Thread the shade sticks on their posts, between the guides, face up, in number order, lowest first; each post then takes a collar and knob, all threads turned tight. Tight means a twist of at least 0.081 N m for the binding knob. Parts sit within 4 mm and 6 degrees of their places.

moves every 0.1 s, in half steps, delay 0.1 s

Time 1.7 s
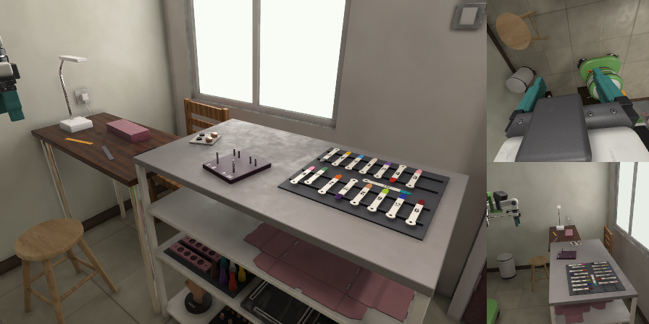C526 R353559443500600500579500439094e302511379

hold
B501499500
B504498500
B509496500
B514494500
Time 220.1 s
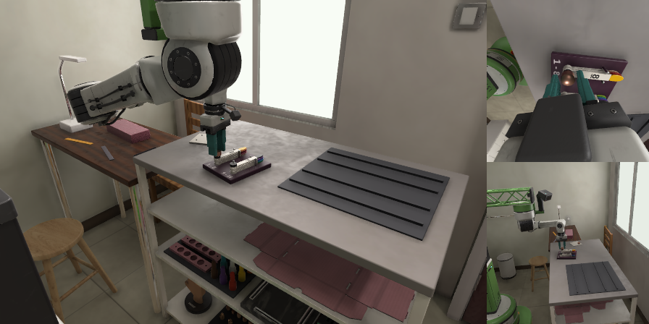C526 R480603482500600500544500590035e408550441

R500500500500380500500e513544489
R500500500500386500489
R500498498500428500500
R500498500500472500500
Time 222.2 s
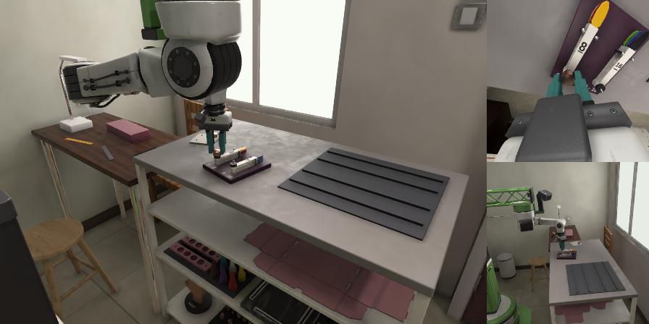C526 R480603482500600500594500466027e406538444

R500500498500620502500
R500500498498622502500
R500500500500622502500
R500500500500622500500e503472508
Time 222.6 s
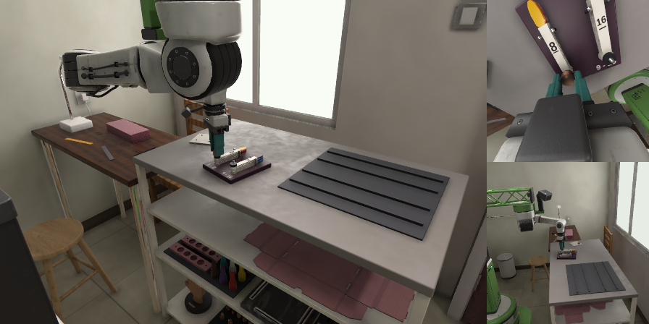C526 R480603482500600500533500406027e407531447

R500500500500622500500
R500500500500620500500
R500500500500620500500e505476508
R500500500500622500500
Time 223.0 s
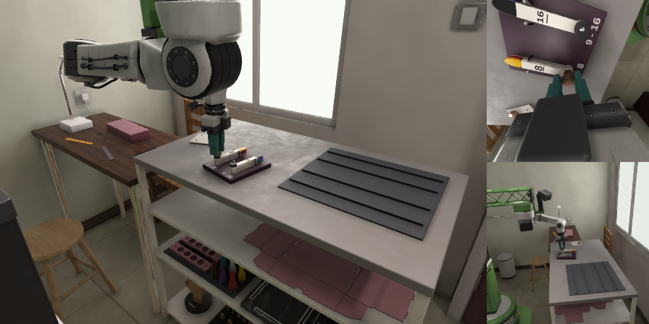C526 R480603482500600500448500415027e407526448

R500500500500622502500
R500500500500620502500
R500500500500622500500e505478508
R500500500500622500500
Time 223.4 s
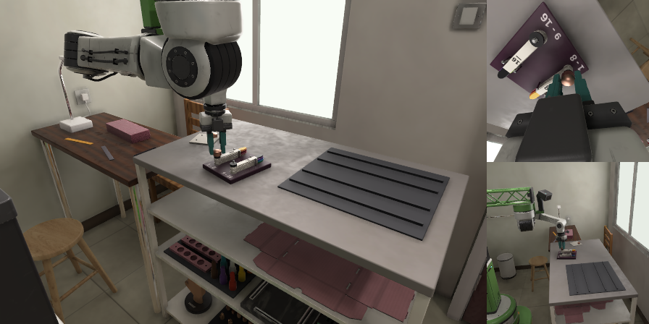C526 R480603482500600500401500486027e408521449

R500500500500614500500
R500500500500572500500
hold
R500500500500504500500
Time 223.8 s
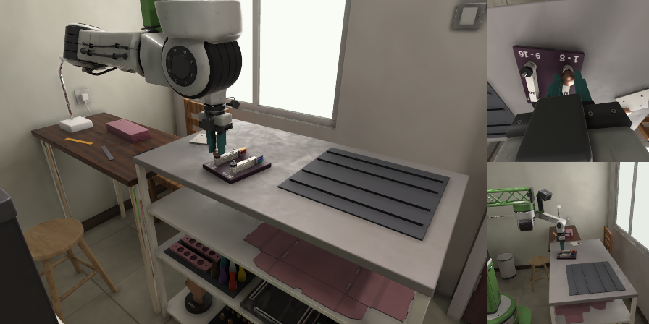C526 R480603482500600500418500557027e408518450

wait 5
R500502500
hold
hold
R500500500
hold
hold
hold
R500500500500500500510
R500500500500500500507
hold
hold
hold
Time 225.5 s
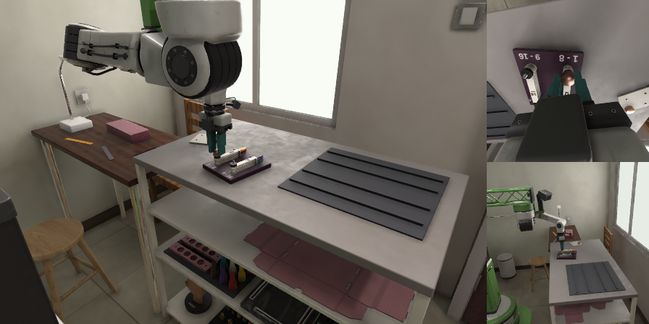C526 R480603482500600500419500559029e408518450

hold
R500500500500482500500
R500500500500436500500
R500500500500398500500
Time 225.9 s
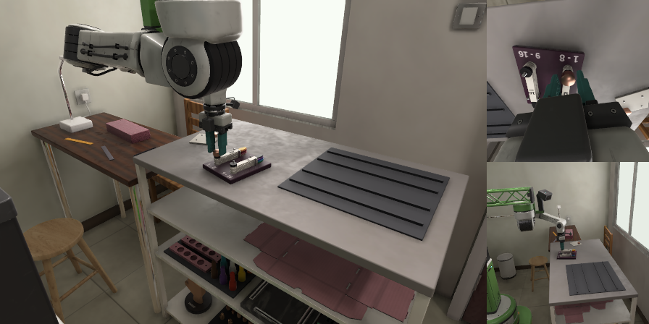C526 R480604482500600500413500550034e408518450

R500500500500382500500e498516496
R502500500500378500500
R502500500500378500500
R500500498500380500500
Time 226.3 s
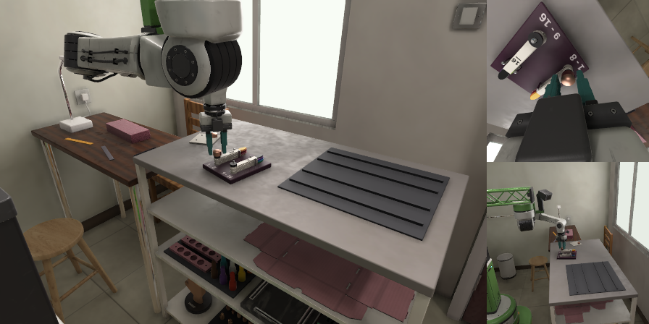C526 R480604482500600500406500467034e408522449

R500500498500380500500e498520494
R500500500500378500500
R500500500500378500500
R500498500500378500500
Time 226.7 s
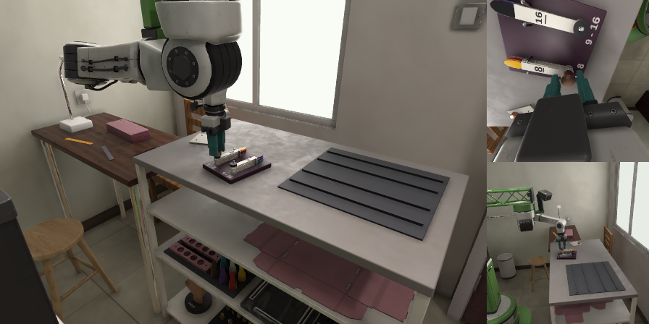C526 R480604482500600500466500406034e407528448

R500498500500380500500e500522494
R500500500500380500500
R500500500500378500500
R500500500500378500500
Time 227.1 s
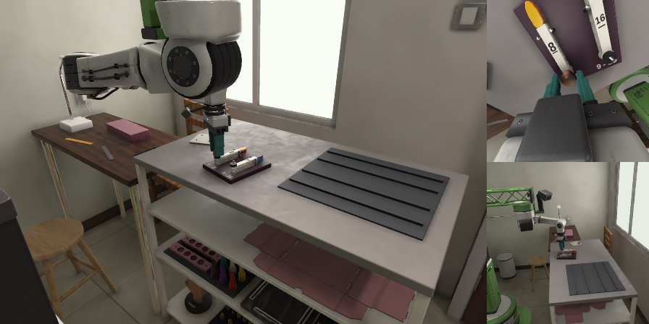C526 R480604482500600500551500414034e406533446

R500500500500378500500e501530492
R500500498500378500500
R500500498500380500500
R500500500500380500500e505538490
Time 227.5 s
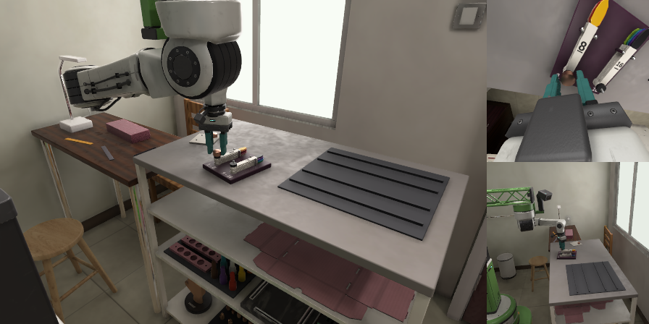C526 R480604482500600500599500486034e407541444

R500500500500378500500
R500500500500378500500e507538489
R500500498500380500500
R500498500500380500500
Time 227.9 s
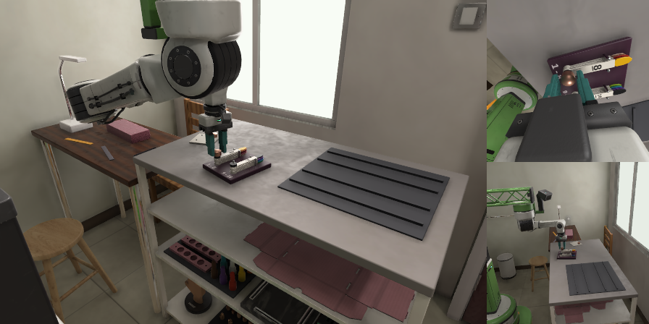C526 R480604482500600500574500567034e408549441

R500500500500378500500e513544489
R500500500500378500500
R500500500500378500500e517544489
R500500500500398500490
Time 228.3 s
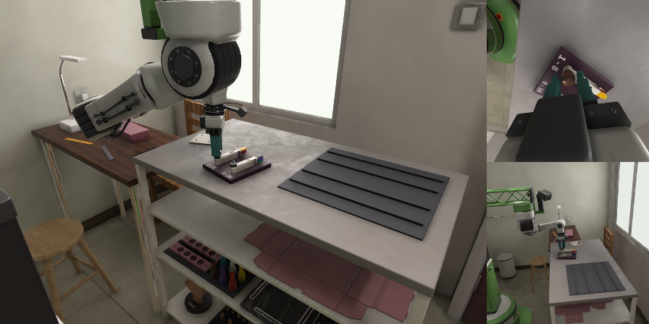C526 R480604482500600500494500600034e411559439

R500500500500444500500
R500498500500482500500
hold
hold
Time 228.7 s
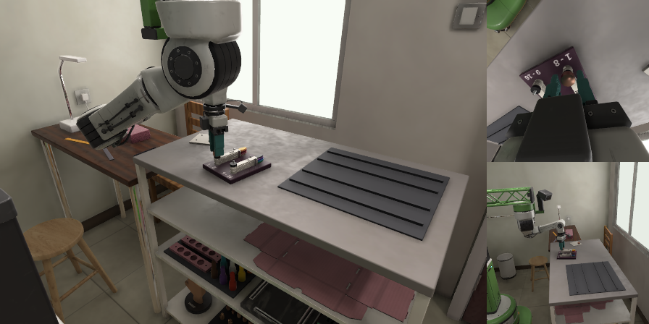C526 R480604482500600500459500591030e413564437

hold
R500500500502518500500
R500500500500564500496e489470509
R500500500500604502500
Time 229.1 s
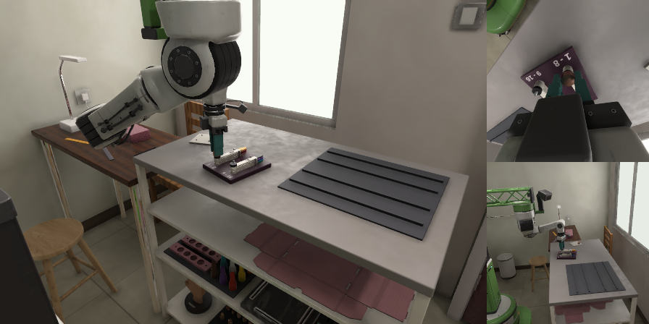C526 R480604482500600500469500595027e413564437

R500500500500618502500e483450515
R500500500500608500500
R500500500500466500504
hold
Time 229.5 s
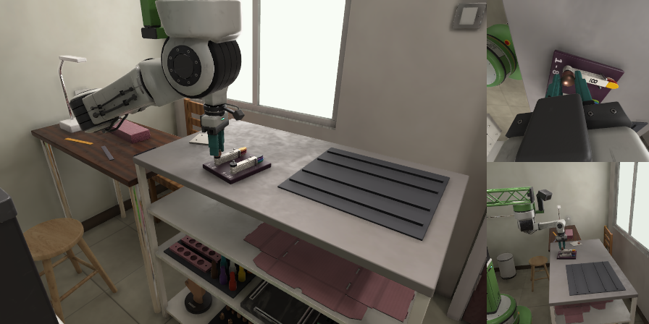C526 R480604482500600500538500592027e410554440

R500500500500448500506
hold
hold
R500500500500516500500e487464509
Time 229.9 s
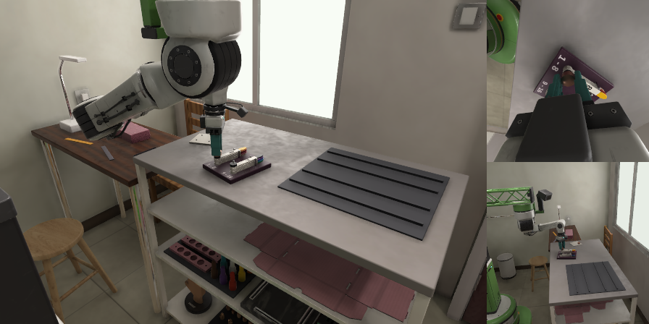C526 R480604482500600500505500600027e411559439

R500500500502534498500e481450509
R500500500502540500500
R500498500500538500500
R500498500500524500500
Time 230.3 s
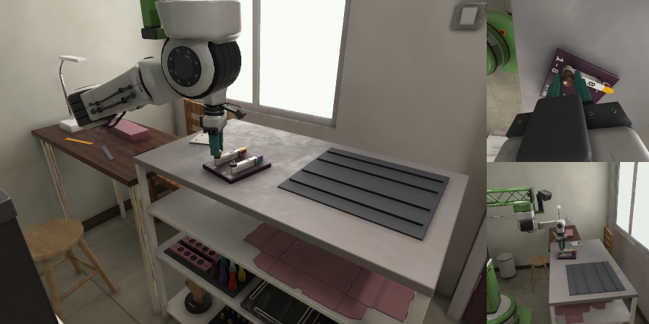C526 R480604482500600500527500596027e409552440

R500498500500510500500
hold
hold
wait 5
R500496500500514500500
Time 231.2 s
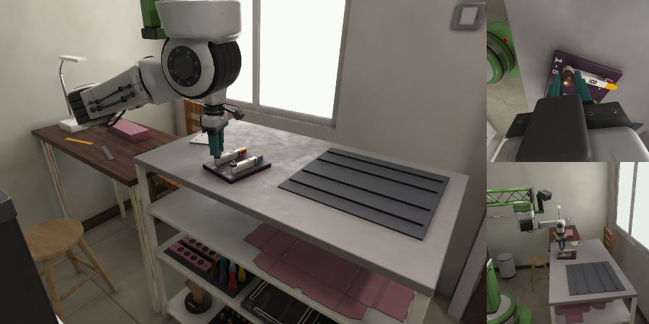C526 R480604482500600500535500594027e408551440

R500496500500524500500
R500496500500520500500
hold
hold
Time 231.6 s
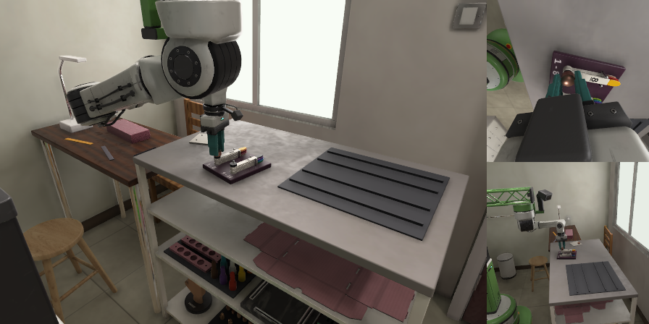C526 R480604482500600500545500589027e408550441

R500498500500502500510
hold
hold
hold
hold
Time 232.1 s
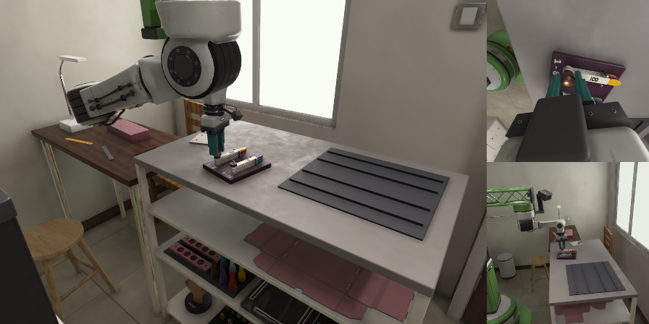C526 R480604482500600500545500589032e408550441

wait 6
R500500498
hold
hold
hold
R500486500
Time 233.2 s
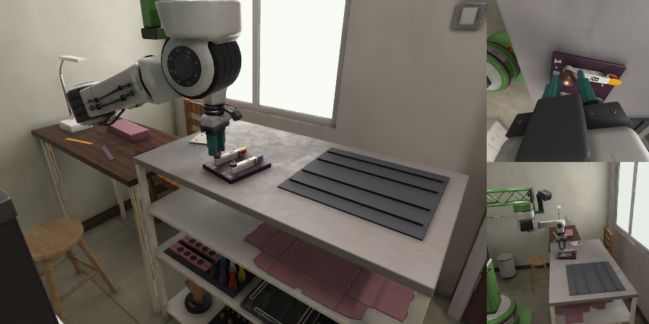C526 R480604482500600500546500589037e408550441

R500470504e499478510
R498464522
R495468544
R489482573
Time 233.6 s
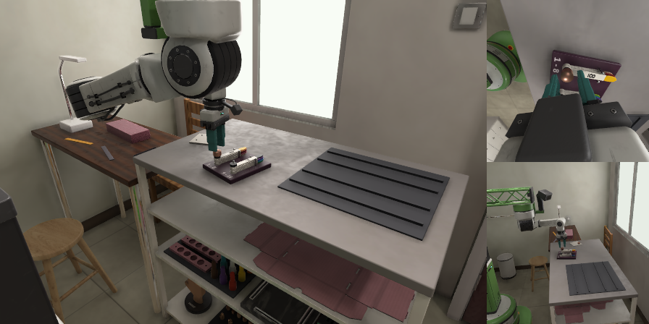C526 R480599484500600500546500589037e408547443

R487492595
R485500605
R486500607e531482548
R486500607502498502500e536482550
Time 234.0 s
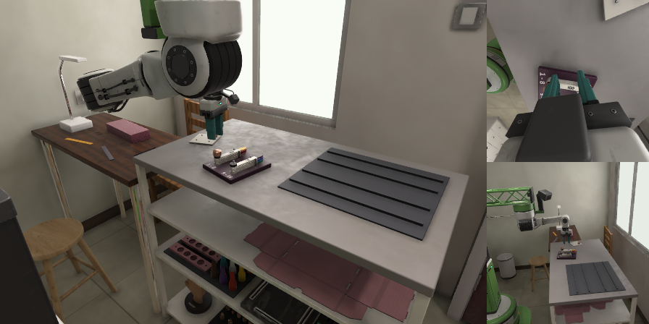C526 R477596502501600499546500589037e413544451

R488500607e540484549
R488502607e546484551
R486504607e550480553
R486510607
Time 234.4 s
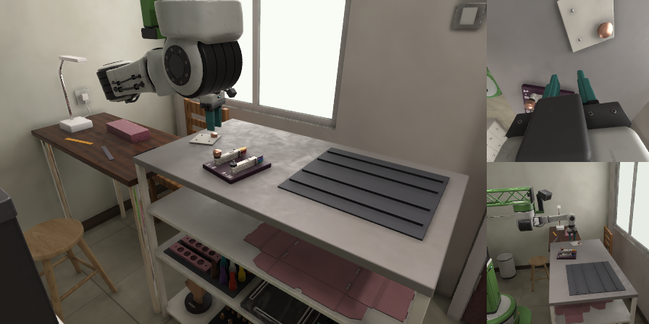C526 R475597525500600500545500589037e422540462

R487518601
R489532577502500500500
R492542551
R496540526
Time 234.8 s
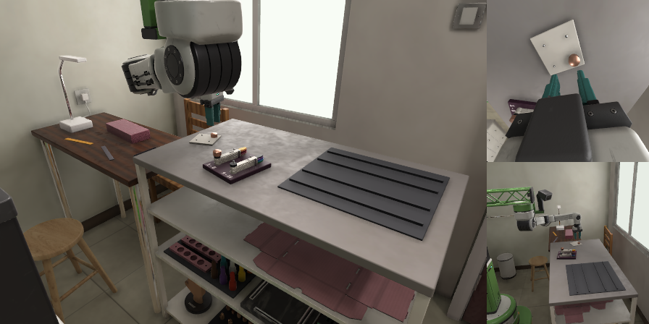C526 R472601545500600499545500589037e434539472

R499530510
R498518502
R500512500
hold
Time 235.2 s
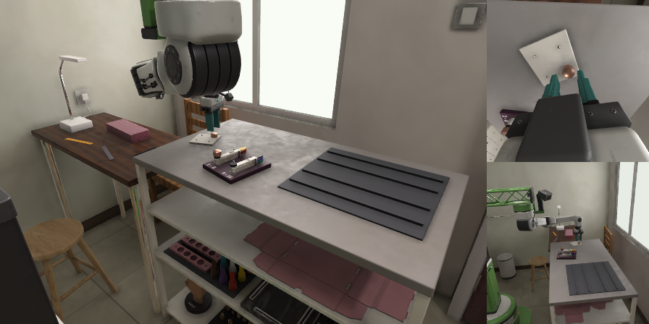C526 R471607549500600500545500589037e438542473

hold
R500500500
hold
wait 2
R500514500
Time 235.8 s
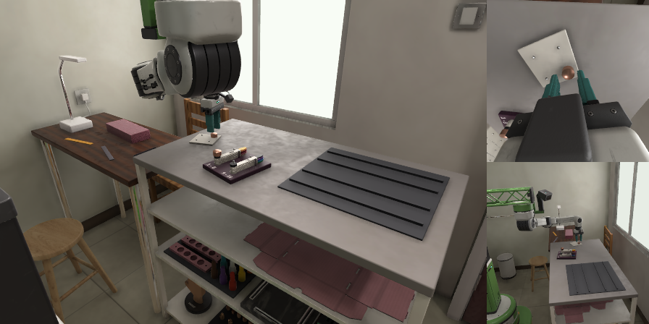C526 R472608549500600500545500589037e438542473

R500528502
R500528500
R500518500
hold
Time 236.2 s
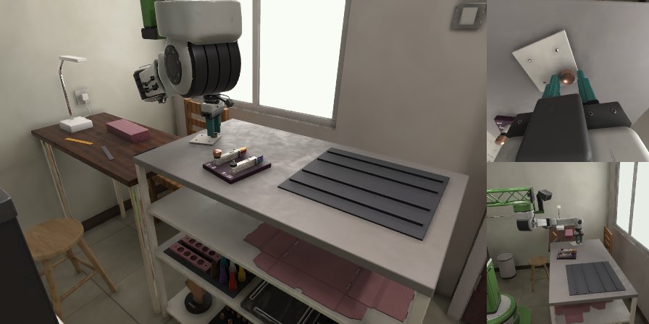C526 R472613549500600500545500589037e439544473

R500502500
hold
R500500500500500500486
R500500500
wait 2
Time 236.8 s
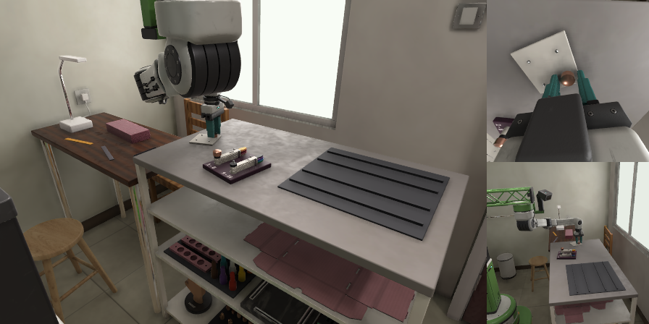C526 R472614549500600500545500589037e440545473

hold
hold
R500492500
R500478500500500500494
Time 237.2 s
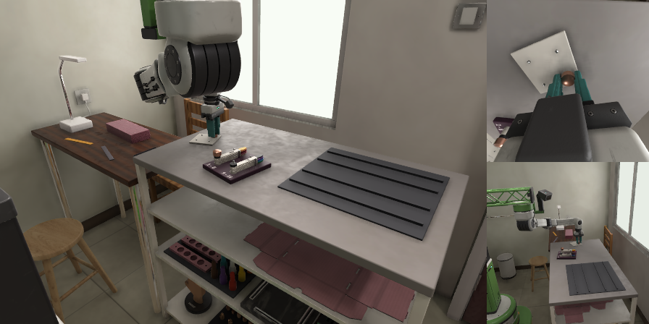C526 R472614549500600500545500589027e439545473

R500458496e488474501
R501440490500498500500e480466497
R508432471500494500500e469470490
R518436443498488500500e454480473
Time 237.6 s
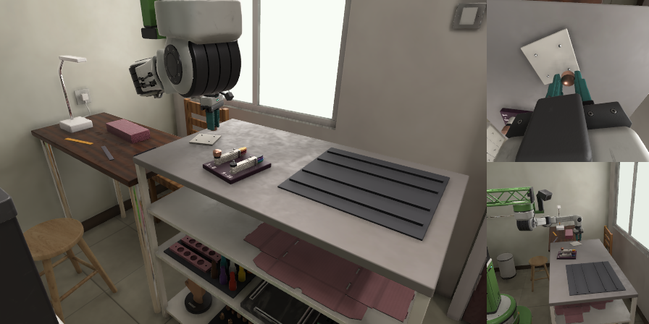C526 R472604547500600501544499590027e437540473

R522452418498484500500e447490466
R525476406498482500500
R527492400498480498500
R529498398500478498500
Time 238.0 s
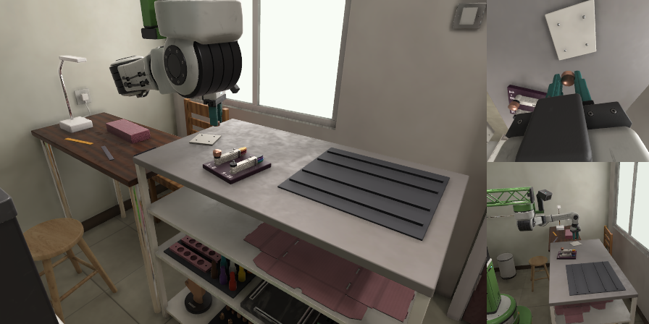C526 R477596530500600500533500594027e427538466

R529500398500478500500e465522460
R529502398498478500500e469516464
R527502396498478500500e474518466
R529500398498478498500e480522467
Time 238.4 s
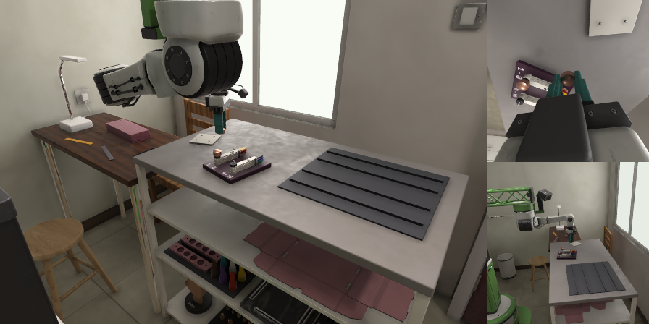C526 R482596509500600501518499598027e419543458

R529500398498480498500e484526469
R529502398498480500500e488524475
R529502398498478500500e492524478
R529500398498478500500
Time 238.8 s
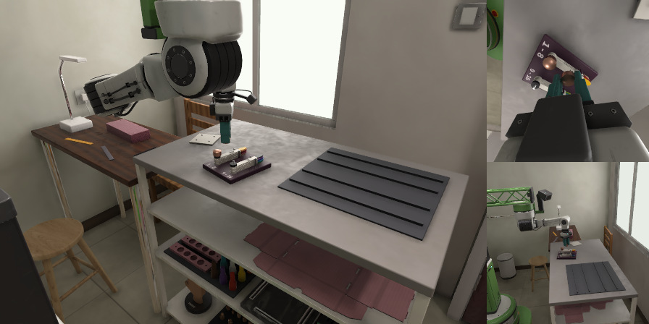C526 R488596487500600501503499600027e415547451

R527504406500480500500
R523508424500484500500
R516510445498490500500
R510512467498494500500
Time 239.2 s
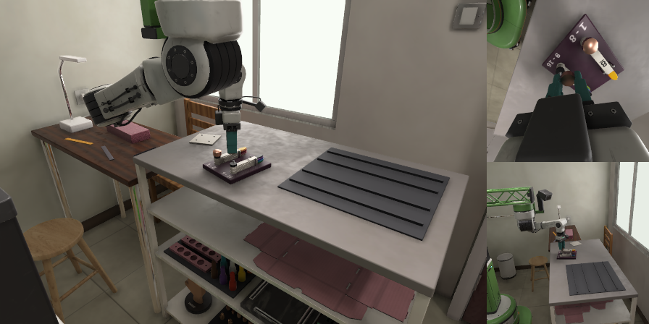C526 R493597469500600501490499599027e414553448

R505514484
R502512494
hold
R500502500
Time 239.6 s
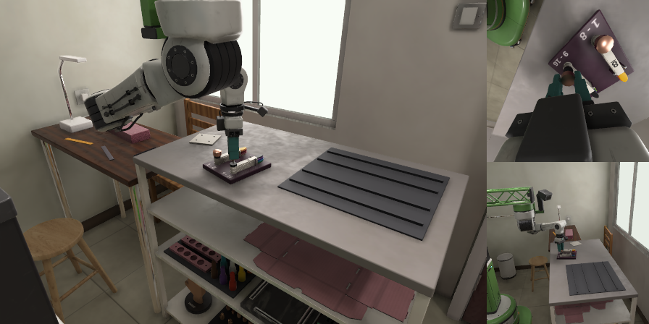C526 R494600466500600500488500599027e415556446

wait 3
R500502500
R500504500
R500506500
R500508500e496498498
